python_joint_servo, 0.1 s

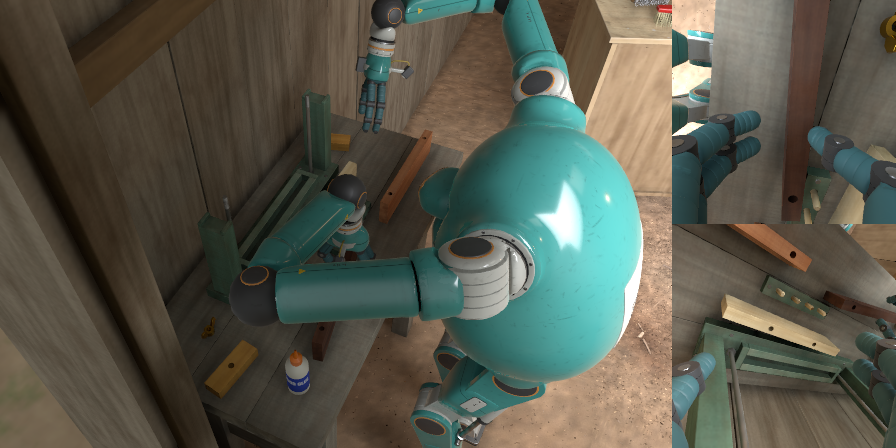R joints 78 88 -57 116 -65 73 105, 407 -229 249, 1 40 -92, -51 79 34, 110, tips 0 -64 146, 12 63 147, -12 63 147. L joints 85 49 -80 129 -102 82 108, 313 86 96, -1 0 -100, 99 17 -1, 37, tips 0 28 146, 12 -26 147, -12 -26 147. Torso joints 470. Base. Camera -11 824 1162, 28 -60 -75, -91 -42 0
right.servo_j([1.366, 1.530, -1.000, 2.026, -1.130, 1.277, 1.841])
right.gripper.move(0.110)
right.move_thumb(0.000, -0.064, 0.146)
right.move_index(0.012, 0.063, 0.147)
right.move_middle(-0.012, 0.063, 0.147)
left.servo_j([1.485, 0.859, -1.397, 2.249, -1.780, 1.439, 1.883])
left.gripper.move(0.037)
left.move_thumb(0.000, 0.028, 0.146)
left.move_index(0.012, -0.026, 0.147)
left.move_middle(-0.012, -0.026, 0.147)
torso.move(0.470)
base.move(0.000, 0.000, 0.000)

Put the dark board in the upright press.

left.servo_j([1.445, 0.855, -1.426, 2.228, -1.837, 1.417, 1.865])
left.gripper.move(0.030)
left.move_thumb(0.000, 0.023, 0.146)
left.move_index(0.012, -0.021, 0.147)
left.move_middle(-0.012, -0.021, 0.147)
